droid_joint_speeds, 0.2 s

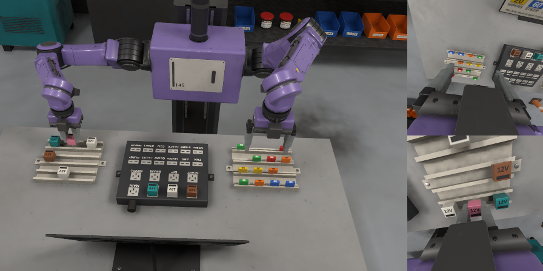R joints 150 95 47 122 -35 -134 78, 381 -407 55, 0 0 -100, 2 -100 0, 28. L joints 148 19 39 66 6 -118 64, 548 203 257, 0 0 -100, 0 -100 0, 94. Torso joints 628. Base. Camera 1230 15 1030, -68 2 -74, -3 100 5

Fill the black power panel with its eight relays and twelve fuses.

[0.07, -0.39, 0.14, -0.19, 0.41, -0.06, 0.16, 1.00, -0.01, -0.01, 0.00, -0.01, 0.00, 0.00, 0.00, 0.00, 0.000, 0.000, 0.000, 0.00]
